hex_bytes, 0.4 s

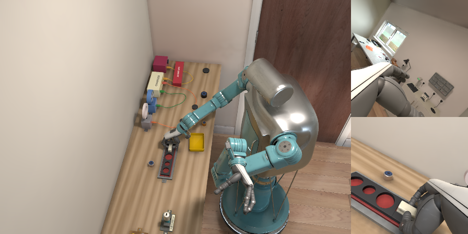R -102 1665 1166, -7 95 -31, -99 -2 16, 6, tips 18 32 106, 18 61 108, 6 44 63. L 145 1130 565, -61 15 -78, -78 4 62, 96, tips 15 12 123, 21 -106 124, 4 -106 125. Base. Camera 1691, -3 77 64, 100 4 0

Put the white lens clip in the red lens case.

7FD7FC817800800800E8D7FD7A18267F3873833800800800800800800800800800000800800800800800800800800800800800800
